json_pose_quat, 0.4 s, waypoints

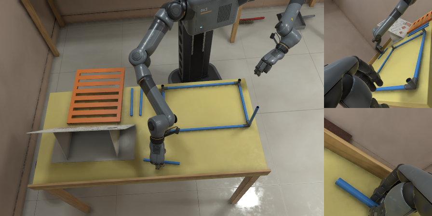R 698 -489 797, 1 2 -100, 90 -43 0, 7, tips 16 31 124, 24 54 125, 6 54 124, -13 40 60. L 424 147 881, 18 -38 -91, -38 82 -42, 35, tips 17 -21 123, 26 -72 124, 6 -72 125, -13 -40 67. Base. Camera 1135 -541 2051, -50 10 -86, 30 95 -6
{"right": {"position": [0.698, -0.489, 0.797], "rotation": [0.005, -0.844, -0.536, -0.007], "gripper": 0.007, "thumb": [0.016, 0.031, 0.124], "index": [0.024, 0.054, 0.125], "middle": [0.006, 0.054, 0.124], "ring": [-0.013, 0.040, 0.060]}, "left": {"position": [0.424, 0.147, 0.881], "rotation": [0.048, -0.208, 0.954, -0.212], "gripper": 0.035, "thumb": [0.017, -0.021, 0.123], "index": [0.026, -0.072, 0.124], "middle": [0.006, -0.072, 0.125], "ring": [-0.013, -0.040, 0.067]}, "base": [0.000, 0.000, 0.000]}

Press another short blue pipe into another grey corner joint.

{"right": {"position": [0.697, -0.489, 0.820], "rotation": [0.007, -0.846, -0.533, -0.011], "gripper": 0.000, "thumb": [0.019, 0.055, 0.116], "index": [0.023, 0.042, 0.121], "middle": [0.006, 0.047, 0.121], "ring": [-0.013, 0.041, 0.057]}, "left": {"position": [0.425, 0.146, 0.881], "rotation": [0.047, -0.208, 0.954, -0.211], "ring": [-0.013, -0.041, 0.066]}}
